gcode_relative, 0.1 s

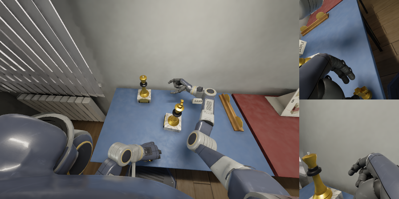R 611 5 959, -17 85 -50, 84 39 38, 39, tips 15 9 124, 15 84 125, 7 43 74, -10 40 66, -21 39 60. L 172 30 862, 0 0 -100, -48 88 0, 29, tips 15 -25 124, 24 -69 125, 7 -69 125, -10 -41 66, -22 -39 60. Base. Head 16 54. Camera 103 20 1475, 57 16 -80, 27 -96 0

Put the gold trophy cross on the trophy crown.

T1 G91 G1 X0.3 Y-0.2 Z-0.2 A0.0 B0.0 C0.0 S39.2
T2 G91 G1 X0.8 Y-0.1 Z-5.2 A0.0 B0.0 C0.0 S29.3
